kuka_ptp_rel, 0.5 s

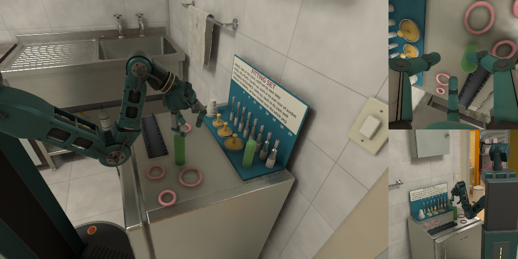R joints -41 35 127 -16 -109 -168, 448 281 171, 20 16 -97, -93 -29 -24, 49, tips 0 -33 152, 28 16 153, -29 16 153. Torso joints 613. Base. Camera 600 -256 588, -19 77 -61, 97 25 2

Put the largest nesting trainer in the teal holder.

PTP_REL {A1 -2.04, A2 -3.79, A3 5.35, A4 -1.09, A5 -0.86, A6 -0.16}
GRIP(48.7)
